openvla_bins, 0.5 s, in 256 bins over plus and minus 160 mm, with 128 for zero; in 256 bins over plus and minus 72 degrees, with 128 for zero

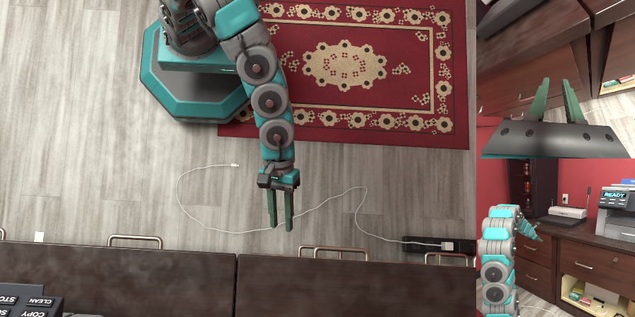R 98 147 1062, 8 90 43, -86 -15 49, 26. Camera 1780, 0 -17 -99

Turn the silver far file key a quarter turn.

222 130 132 117 109 130 84
